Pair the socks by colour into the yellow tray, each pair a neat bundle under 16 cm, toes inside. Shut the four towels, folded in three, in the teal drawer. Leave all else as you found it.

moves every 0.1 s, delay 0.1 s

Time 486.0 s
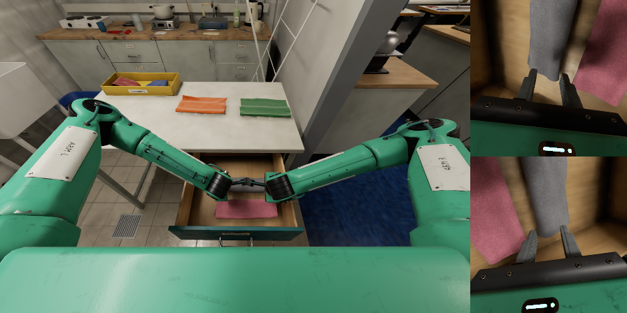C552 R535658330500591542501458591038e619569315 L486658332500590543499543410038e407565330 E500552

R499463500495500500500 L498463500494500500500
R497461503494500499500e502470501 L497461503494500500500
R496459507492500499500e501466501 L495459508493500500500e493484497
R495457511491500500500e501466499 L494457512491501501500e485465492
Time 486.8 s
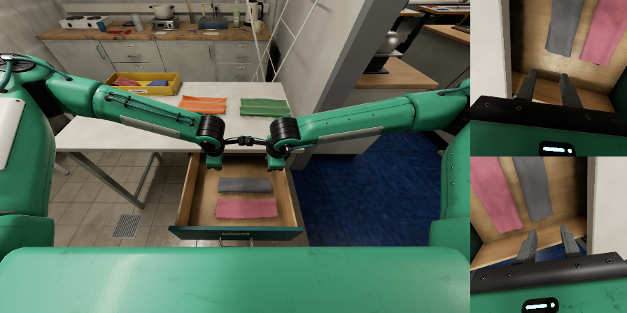C552 R531622339500598521502479598038e620543314 L481622342500598520497520402038e394538324 E500552

R488475529492502500500 L486474531492502500500
R485482535493503500500 L484481537493502500500
R484486537493503500500 L482486540494502501500
R484487538493503501500 L482488541494503501500
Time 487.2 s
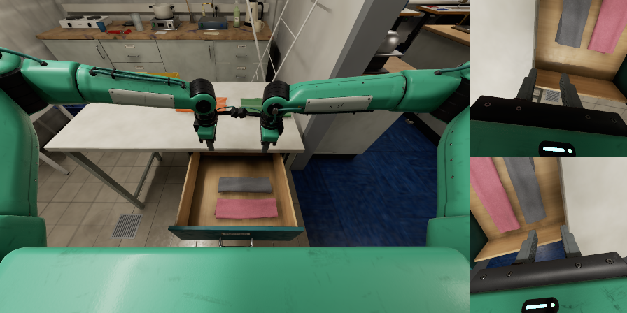C552 R525613354500600508506492599038e611540319 L474613358500600509494509401038e391537321 E500552

R484488538494503501500 L482488541493503500500e506502504
R484488538494503500500 L482488541494503500500
R484491538495502500500 L483490542495503500500
R484495540496502500500 L483495543496502500500
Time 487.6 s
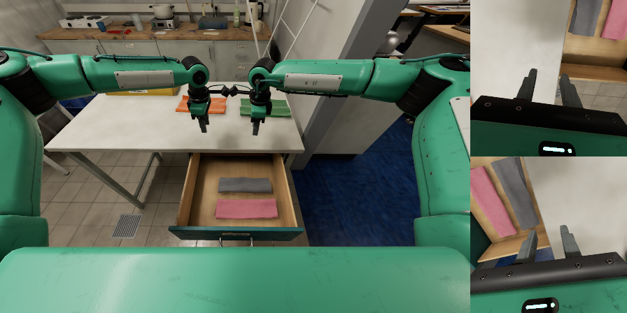C552 R518609372500600498510502600038e598541326 L466609377500600498489498401038e393539323 E500552

R484498542 L484499544e520507511
R484502543 L485502544
R485504543 L485503545
R485504544 L485505545
